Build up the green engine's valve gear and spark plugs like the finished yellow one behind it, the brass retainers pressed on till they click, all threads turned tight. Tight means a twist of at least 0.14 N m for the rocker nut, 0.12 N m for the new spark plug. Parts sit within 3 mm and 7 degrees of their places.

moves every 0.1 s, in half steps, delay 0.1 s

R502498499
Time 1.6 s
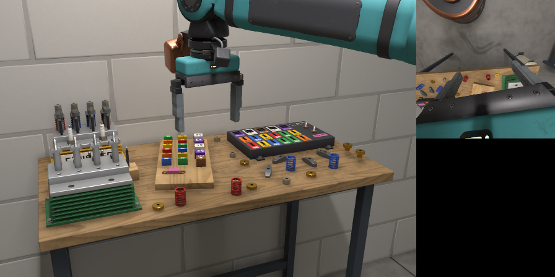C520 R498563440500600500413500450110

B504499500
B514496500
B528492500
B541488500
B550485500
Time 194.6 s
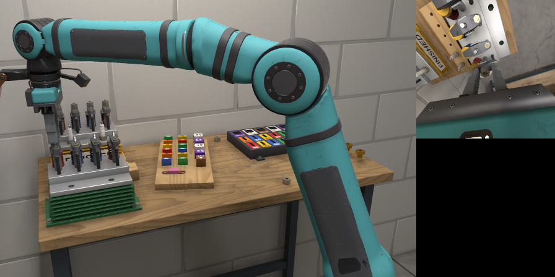C520 R407585480500600501540501408028

R502496501498346499500
R502496499500346500500
R502496499500346500500
R502498499500346500500
R504498499500366500500
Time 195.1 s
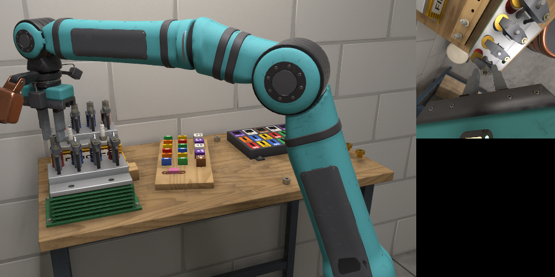C520 R407585480500600500599500488028

R502498499498410499500
hold
R502496501500482500500
hold
hold
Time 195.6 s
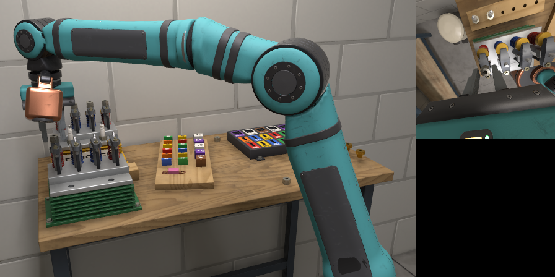C520 R407585480500600500593500537028

hold
hold
R502498499500500500472
hold
hold
hold
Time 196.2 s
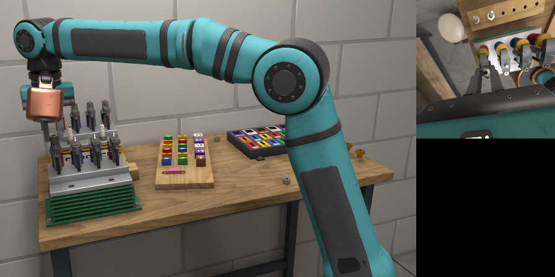C520 R407585480500600500593500537018

R504496499500520500500
R504498499500564500500
R504498499500608500500
R504498499500636500500
R504498499500648500500
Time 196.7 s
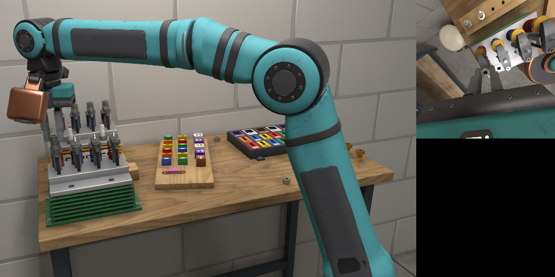C520 R407585480500600500600500503018

R504498499500652500500
R504498499500654500500
R504498499500656500500
R504498499501656498500
R506498500501656498500
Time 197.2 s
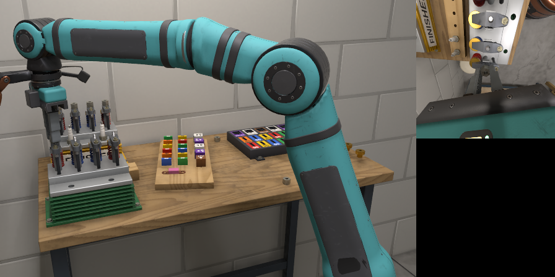C520 R407585480499600500555500417018

R507498498501656498500
R507498498501656498500
R507498498501656498500
R507498498501656498500
R507498498501654498500
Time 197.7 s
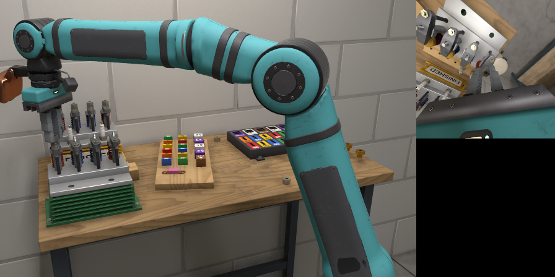C520 R407585480500600500456500410018

R505498497501654498500
R505498497501654498500
R505498497501656498500
R505498497501656498500
R505498497498656499500
